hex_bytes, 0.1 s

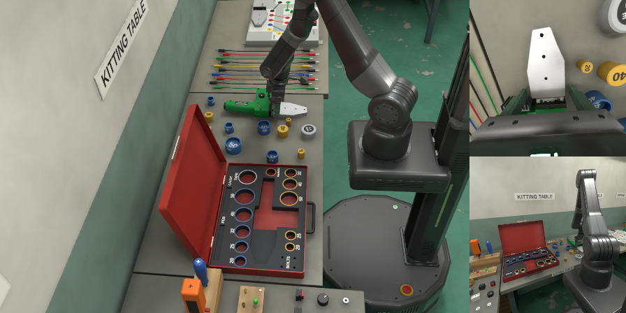R 58 1160 1358, -7 100 3, -13 2 -99, 85. Base. Camera 1191, -7 72 69, 100 9 0

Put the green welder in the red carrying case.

8008008008008008007B5800800800
